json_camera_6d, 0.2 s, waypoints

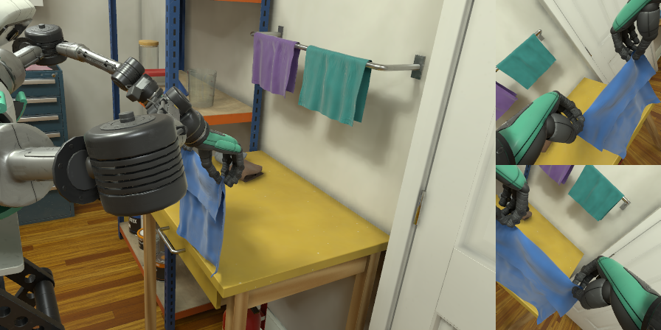R -59 29 948, 5 88 48, 77 -34 54, 0, tips 16 44 122, 21 57 125, 4 55 124, -13 52 122, -28 54 110. L -158 -47 1113, 11 91 40, -99 15 -7, 0, tips 15 -48 121, 21 -56 125, 4 -56 125, -12 -52 121, -28 -54 109. Base. Camera 1515, 7 -92 -38
{"right": {"position": [-0.059, 0.029, 0.948], "rotation": [-0.631, -0.342, 0.697, 0.774, -0.337, 0.535], "gripper": 0.000, "thumb": [0.016, 0.044, 0.122], "index": [0.021, 0.057, 0.125], "middle": [0.004, 0.055, 0.124], "ring": [-0.013, 0.052, 0.122], "little": [-0.028, 0.054, 0.110]}, "left": {"position": [-0.158, -0.047, 1.113], "rotation": [0.122, 0.383, -0.916, -0.987, 0.147, -0.070], "gripper": 0.000, "thumb": [0.015, -0.048, 0.121], "index": [0.021, -0.056, 0.125], "middle": [0.004, -0.056, 0.125], "ring": [-0.012, -0.052, 0.121], "little": [-0.028, -0.054, 0.109]}, "base": [0.000, 0.000, 0.000]}

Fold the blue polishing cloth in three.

{"right": {"position": [-0.059, 0.029, 0.945], "rotation": [-0.631, -0.342, 0.696, 0.774, -0.339, 0.534], "gripper": 0.000, "thumb": [0.016, 0.054, 0.118], "index": [0.021, 0.048, 0.122], "middle": [0.004, 0.054, 0.123], "ring": [-0.013, 0.052, 0.122], "little": [-0.028, 0.054, 0.110]}, "left": {"position": [-0.158, -0.048, 1.111], "rotation": [0.122, 0.384, -0.915, -0.987, 0.148, -0.069], "gripper": 0.000, "thumb": [0.017, -0.054, 0.118], "index": [0.020, -0.048, 0.122], "middle": [0.004, -0.054, 0.124], "ring": [-0.012, -0.053, 0.121], "little": [-0.028, -0.054, 0.109]}, "base": [0.000, 0.000, 0.000]}
